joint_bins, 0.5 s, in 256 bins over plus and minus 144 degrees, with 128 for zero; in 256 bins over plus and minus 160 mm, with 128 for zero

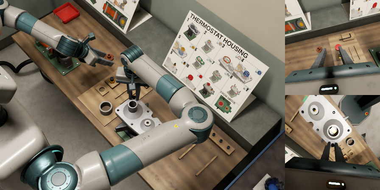R joints 87 20 -93 107 -94 87 -129, 539 -24 1030, 0 0 -100, -59 81 0, 18. L joints 69 55 -90 129 -148 70 75, 606 230 990, 62 -10 -78, -16 -99 1, 54. Torso joints 819. Base. Camera 32 -588 2234, 38 38 -84, 71 -70 0

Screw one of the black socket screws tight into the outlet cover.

127 128 129 128 128 129 168 0 128 128 128 128 128 128 128 107 128 128 128 128
